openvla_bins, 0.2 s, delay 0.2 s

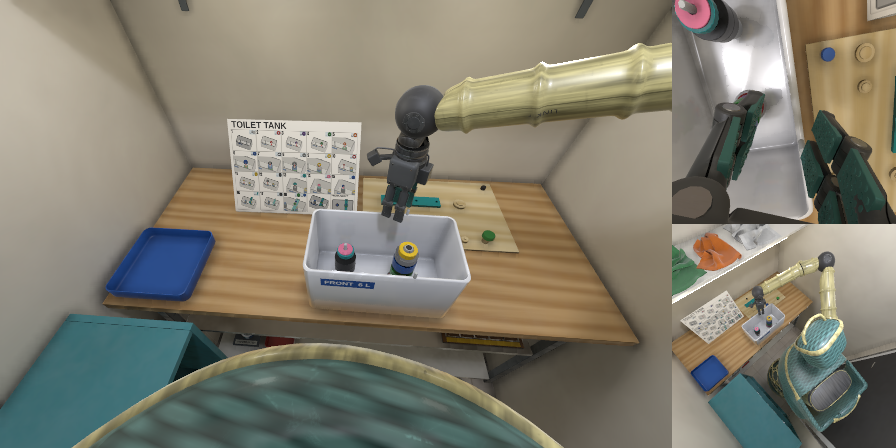R 147 -45 660, 0 66 75, 51 -65 57, 46. Base. Camera 702, 0 -66 -75

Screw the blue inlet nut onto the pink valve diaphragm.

153 118 137 128 110 107 105 128 128 128
